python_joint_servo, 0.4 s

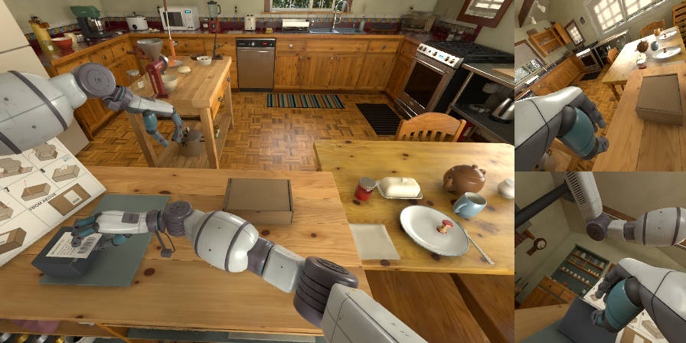R joints 60 -9 -77 68 143 -40 -100, 415 532 95, -32 81 -50, -17 47 87, 25, tips 21 35 153, 30 81 155, 6 81 154. L joints 86 69 -66 94 98 -57 -18, 732 394 250, 2 -9 -100, -78 62 -7, 19, tips 22 -38 153, 30 -78 155, 6 -78 155. Torso joints 525. Base. Head 9 41. Camera 165 13 648, 74 11 -66, 15 -99 0
right.servo_j([1.046, -0.151, -1.347, 1.192, 2.498, -0.694, -1.744])
right.gripper.move(0.025)
right.move_thumb(0.021, 0.035, 0.153)
right.move_index(0.030, 0.081, 0.155)
right.move_middle(0.006, 0.081, 0.154)
left.servo_j([1.506, 1.203, -1.152, 1.646, 1.716, -0.994, -0.310])
left.gripper.move(0.019)
left.move_thumb(0.022, -0.038, 0.153)
left.move_index(0.030, -0.078, 0.155)
left.move_middle(0.006, -0.078, 0.155)
torso.move(0.525)
base.move(0.000, 0.000, 0.000)
head.move(0.151, 0.720)

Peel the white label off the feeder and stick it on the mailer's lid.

right.servo_j([1.042, -0.147, -1.344, 1.191, 2.497, -0.699, -1.747])
right.gripper.move(0.010)
right.move_thumb(0.022, 0.043, 0.153)
right.move_index(0.030, 0.071, 0.155)
right.move_middle(0.006, 0.073, 0.154)
